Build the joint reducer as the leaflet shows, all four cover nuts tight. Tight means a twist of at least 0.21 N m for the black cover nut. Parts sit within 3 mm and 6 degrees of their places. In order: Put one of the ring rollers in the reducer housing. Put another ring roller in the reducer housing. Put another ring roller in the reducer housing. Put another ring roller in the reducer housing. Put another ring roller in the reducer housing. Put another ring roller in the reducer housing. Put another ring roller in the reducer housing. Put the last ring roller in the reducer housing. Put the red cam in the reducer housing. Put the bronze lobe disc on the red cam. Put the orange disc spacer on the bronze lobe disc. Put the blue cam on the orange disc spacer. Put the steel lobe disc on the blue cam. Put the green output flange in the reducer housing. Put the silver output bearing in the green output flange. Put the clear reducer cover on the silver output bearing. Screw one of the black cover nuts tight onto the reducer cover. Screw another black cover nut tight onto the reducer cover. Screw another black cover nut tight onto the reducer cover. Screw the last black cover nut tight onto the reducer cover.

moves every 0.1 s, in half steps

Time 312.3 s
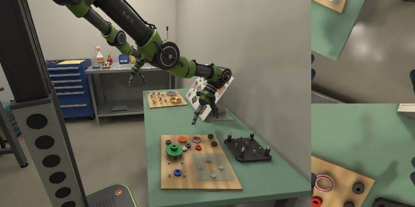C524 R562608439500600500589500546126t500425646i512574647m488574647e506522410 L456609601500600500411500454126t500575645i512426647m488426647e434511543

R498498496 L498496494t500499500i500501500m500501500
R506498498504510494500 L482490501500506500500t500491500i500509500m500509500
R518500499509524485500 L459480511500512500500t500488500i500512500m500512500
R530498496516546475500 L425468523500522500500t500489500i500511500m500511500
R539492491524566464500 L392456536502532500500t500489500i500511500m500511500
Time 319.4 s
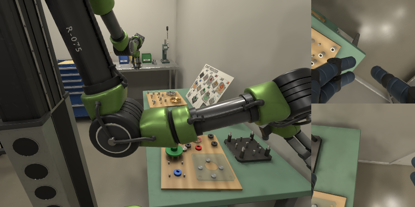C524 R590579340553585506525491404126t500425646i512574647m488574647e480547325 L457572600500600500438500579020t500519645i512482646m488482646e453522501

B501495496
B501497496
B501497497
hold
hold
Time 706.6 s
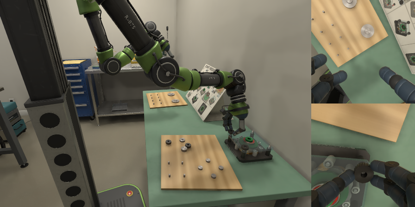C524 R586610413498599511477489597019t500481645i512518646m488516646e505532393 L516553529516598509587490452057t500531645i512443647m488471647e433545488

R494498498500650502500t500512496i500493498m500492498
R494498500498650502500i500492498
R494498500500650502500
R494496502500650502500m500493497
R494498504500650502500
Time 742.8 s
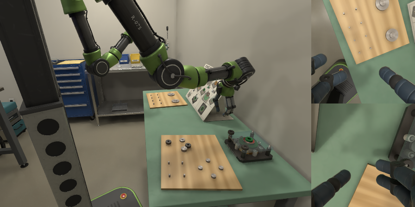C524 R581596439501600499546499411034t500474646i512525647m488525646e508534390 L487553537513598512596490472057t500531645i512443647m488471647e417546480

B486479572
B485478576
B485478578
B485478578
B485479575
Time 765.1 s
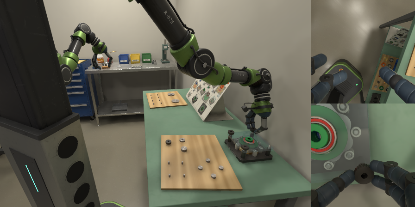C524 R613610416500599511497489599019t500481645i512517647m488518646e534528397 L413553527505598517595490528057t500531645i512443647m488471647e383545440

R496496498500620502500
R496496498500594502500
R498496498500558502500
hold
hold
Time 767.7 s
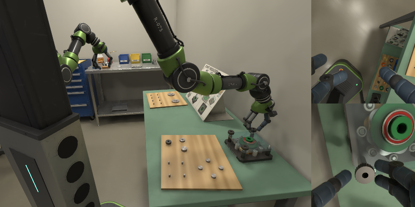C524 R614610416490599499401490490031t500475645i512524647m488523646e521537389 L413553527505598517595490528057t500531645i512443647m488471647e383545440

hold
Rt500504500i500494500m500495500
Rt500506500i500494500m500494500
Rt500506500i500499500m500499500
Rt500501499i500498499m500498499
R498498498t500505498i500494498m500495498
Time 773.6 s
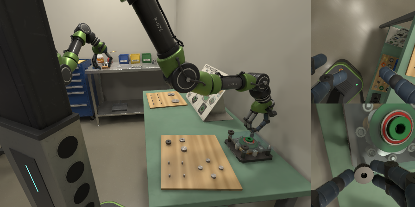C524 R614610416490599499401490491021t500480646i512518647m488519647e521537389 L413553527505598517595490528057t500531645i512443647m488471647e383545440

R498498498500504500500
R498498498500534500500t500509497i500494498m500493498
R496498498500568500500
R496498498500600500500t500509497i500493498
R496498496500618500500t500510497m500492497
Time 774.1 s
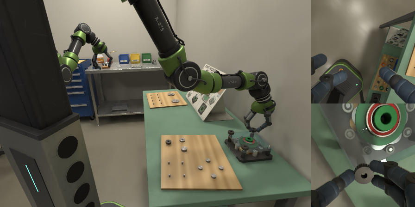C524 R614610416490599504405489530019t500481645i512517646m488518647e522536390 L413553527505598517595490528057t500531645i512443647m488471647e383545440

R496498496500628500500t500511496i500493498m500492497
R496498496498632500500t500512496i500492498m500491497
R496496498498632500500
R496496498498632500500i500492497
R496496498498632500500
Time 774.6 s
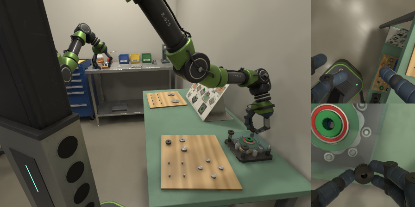C524 R613610416497599511469488594019t500481645i512517646m488518647e530531395 L413553527505598517595490528057t500531645i512443647m488471647e383545440

R496496498498632502500
R496496498498624502500
R496496498498610502500
R496496498498576502500
hold
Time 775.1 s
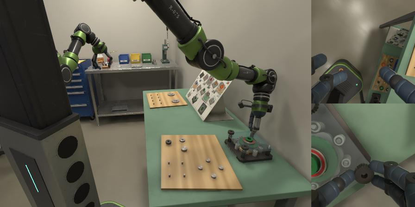C524 R613610416505599509543490590019t500481645i512517646m488518647e542521398 L413553527505598517595490528057t500531645i512443647m488471647e383545440

R498496498500516500500
hold
hold
hold
R498494498502486500500t500506498i500496499m500495499
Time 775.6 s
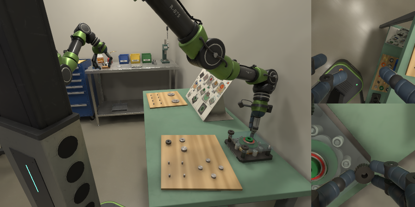C524 R613610416505599509546490588019t500481645i512517646m488518647e543520399 L413553527505598517595490528057t500531645i512443647m488471647e383545440

R500492498502466500500t500499500i500499500m500499500
R500490498500428500500t500498500i500501500m500501500
R500490500500394500500t500497500i500502500m500503500
R498492500500370500500t500497500i500503500m500504500
R498496498500360498500t500497500i500503500m500504500
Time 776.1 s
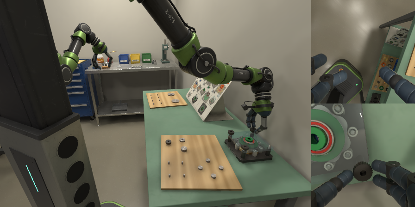C524 R614609416498599512485488598026t500477645i512521647m488521647e536527397 L413553527505598517595490528057t500531645i512443647m488471647e383545440

R500498498500356498500t500498500
R500498498500354498500i500502500m500502500
R500500500500354498500
R500502500500358496500
R500504500500366496500
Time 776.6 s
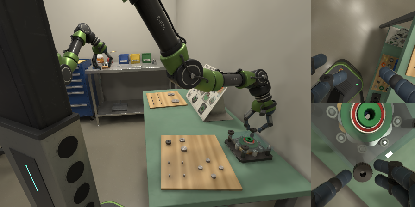C524 R614609416489599504407488535030t500476645i512523647m488523647e524535392 L413553527505598517595490528057t500531645i512443647m488471647e383545440

R500504500500380496500
R500502500502418496500
R500502498
R500500498502484498500
R498498498
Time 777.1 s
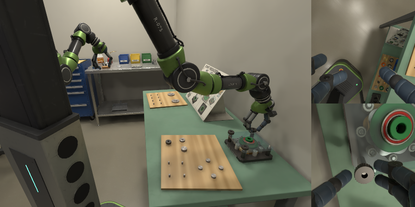C524 R614610416490599499401490490030t500476645i512523647m488523647e521537389 L413553527505598517595490528057t500531645i512443647m488471647e383545440

hold
hold
Rt500505500i500494499m500494499
hold
Ri500494500m500494500
Rt500505500i500495500m500495500
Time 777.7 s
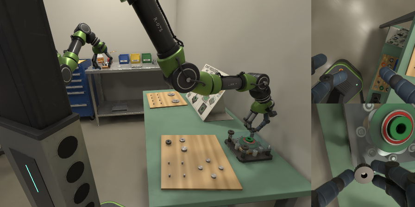C524 R614610416490599499401490490021t500480646i512518647m488519647e521537389 L413553527505598517595490528057t500531645i512443647m488471647e383545440

Rt500504499i500498499m500498499
Rt500508497i500495498m500495498
Rt500511495i500492496m500492496
Ri500492497
R498498498500518500500t500511496i500491497m500490497
R496496498500552500500
R496496498500586500500
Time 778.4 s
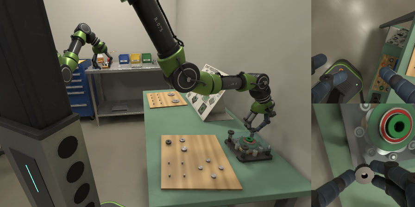C524 R614610416489599500401489500019t500481645i512517646m488518646e521537389 L413553527505598517595490528057t500531645i512443647m488471647e383545440

R496498496500610500500
R496498496500624500500
R496498496498630500500
R496498496498632500500
R496498496498632500500
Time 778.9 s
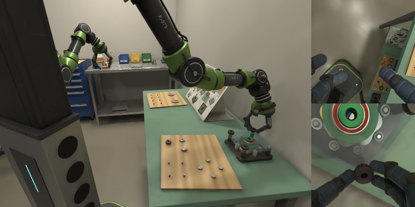C524 R614610416493599509436489576019t500481645i512517646m488518646e527533394 L413553527505598517595490528057t500531645i512443647m488471647e383545440

R496498498498632500500
R494498498498634502500
R494498498498628502500
R494496498500620502500
R496496498500594502500
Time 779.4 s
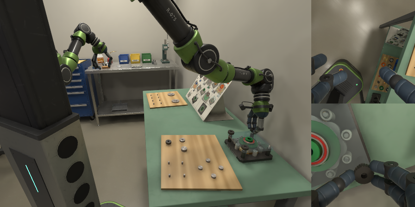C524 R613610416503599511523489597019t500481645i512517646m488517646e539524398 L413553527505598517595490528057t500531645i512443647m488471647e383545440

R496496498500558502500
hold
hold
hold
hold
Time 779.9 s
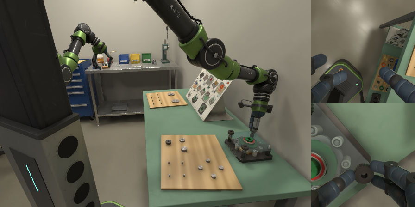C524 R613610416505599509547489588019t500481645i512517646m488518646e543520398 L413553527505598517595490528057t500531645i512443647m488471647e383545440

hold
hold
R498494498500486500500t500508497i500494498m500493497
R498492498500466500500t500503499i500498499m500498499
R500490498500428500500t500499500i500501500m500501500
R500490498500394498500t500498500i500502500m500502500
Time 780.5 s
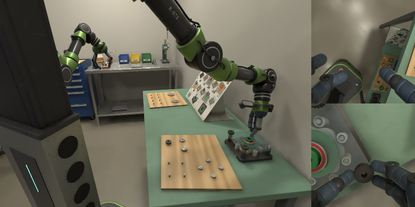C524 R613610416502599511523489597022t500480645i512519646m488519646e540523398 L413553527505598517595490528057t500531645i512443647m488471647e383545440

R500490500500370498500t500497500i500503500m500503500
R498496500500360498500t500497500m500504500
R500496500500356498500i500502500
R500498498498354498500t500499500i500502500m500502500
R500500498498354498500
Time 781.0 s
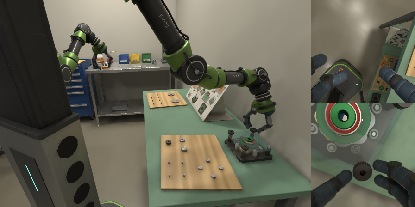C524 R614609416492599508429488570029t500476645i512522646m488523646e528533394 L413553527505598517595490528057t500531645i512443647m488471647e383545440

R500502498500356498500t500499500i500502500m500501500
R500504500500366498500
R500504500502380496500
R500504500502418496500
hold
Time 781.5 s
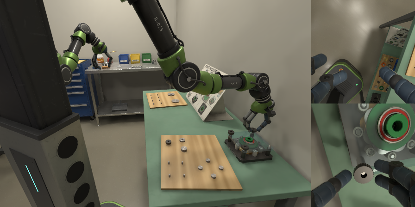C524 R614610416489599499401489494031t500476645i512524646m488523646e521537389 L413553527505598517595490528057t500531645i512443647m488471647e383545440

hold
hold
hold
hold
Rt500504500i500495500m500495500
hold
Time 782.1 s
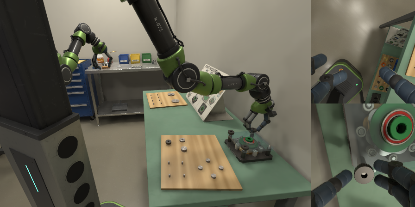C524 R614610416490599499401490491027t500477645i512522646m488521647e521537389 L413553527505598517595490528057t500531645i512443647m488471647e383545440

Rt500504500m500495500
Rt500504500i500495500m500495500
Rt500501500i500495500m500495500
Ri500499500m500499500
Rt500505498i500497498m500496498
Rt500510496i500494497m500493497
Rt500512496i500492497m500491497
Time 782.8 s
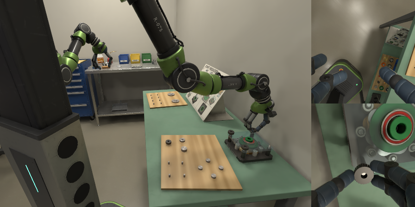C524 R614611416490599499401490491020t500481645i512517646m488517646e521537389 L413553527505598517595490528057t500531645i512443647m488471647e383545440

hold
R498496498500518500500m500491497
R498496498500550500500
R498496496500584500500
R498498496500610500500
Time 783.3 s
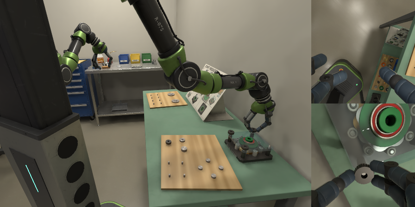C524 R614610416489599503403489521019t500481645i512517646m488518646e522537390 L413553527505598517595490528057t500531645i512443647m488471647e383545440

R496498496500624500500
R496496496498630500500
R496496496498632500500
R496496496498632500500
R496496498498632500500
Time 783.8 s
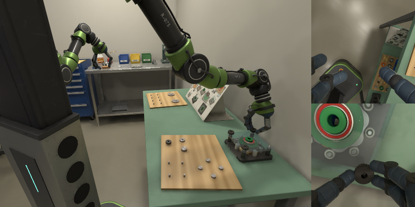C524 R614611416496599511460489591019t500481645i512517646m488518646e530531395 L413553527505598517595490528057t500531645i512443647m488471647e383545440

R496496498498632500500
R494496498498628500500
R496496498500620502500
R496496498500594502500
R496496498500558502500
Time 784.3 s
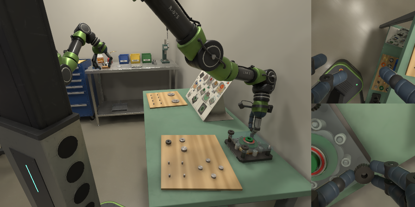C524 R613611416505599510540489591019t500481645i512517646m488517646e541522398 L413553527505598517595490528057t500531645i512443647m488471647e383545440

hold
hold
hold
hold
R498494498500486500500t500507498i500494499m500493498
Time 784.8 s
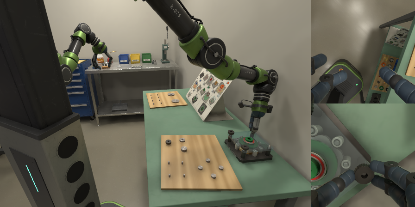C524 R613611416505599509546490588019t500481645i512517646m488518646e543520399 L413553527505598517595490528057t500531645i512443647m488471647e383545440

R500490498500466500500t500502499i500498499m500498499
R500490498502428500500t500499500i500501500m500501500
R500488498502394500500t500498500i500502500m500502500
R500492498500370498500t500497500i500503500m500504500
R498494500500360498500
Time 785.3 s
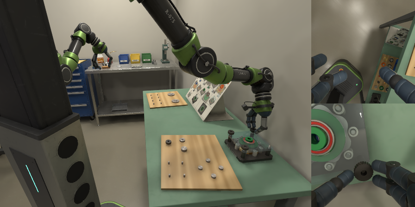C524 R614609416498599511485488598025t500478645i512521647m488520647e536527397 L413553527505598517595490528057t500531645i512443647m488471647e383545440

R498498500500356498500i500502500m500504500
R500498500500354498500t500499500i500502500
R500500498500354496500t500499500i500502500
R500502500500356496500
R500504500500366496500t500499501
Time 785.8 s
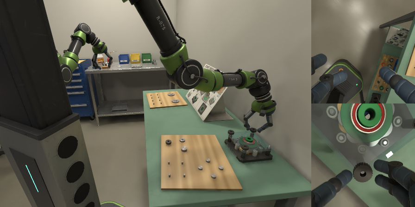C524 R614610416489599504407488535030t500476645i512523647m488523647e524535392 L413553527505598517595490528057t500531645i512443647m488471647e383545440

R500504500500380496500
R502502500502418496500t500499500
R500502498
hold
hold
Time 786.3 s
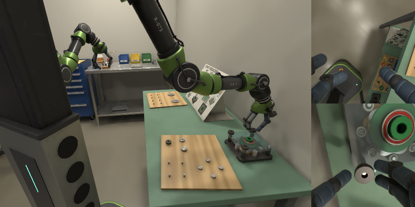C524 R614610416490599499401490491031t500475645i512523647m488523647e521537389 L413553527505598517595490528057t500531645i512443647m488471647e383545440

hold
R498498498500500500500
Rt500504500i500495500m500495500
hold
Rt500504500i500495500m500495500
Rt500504500i500495500m500495500
Rt500504500i500495500m500499500
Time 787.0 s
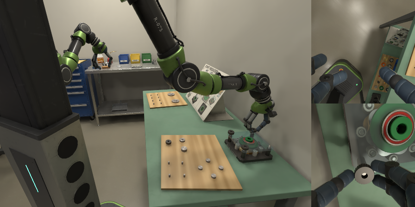C524 R614610416490599499401490491022t500480645i512518647m488519647e521537389 L413553527505598517595490528057t500531645i512443647m488471647e383545440

Rt500501500i500498499m500498499
Rt500505498i500495498m500495498
Rt500510496i500492497m500491497
R498498498500518500500t500511496i500491497m500490497
R498496498500550500500t500511496i500490497m500490497
R496496498500584500500
R496498496500610500500
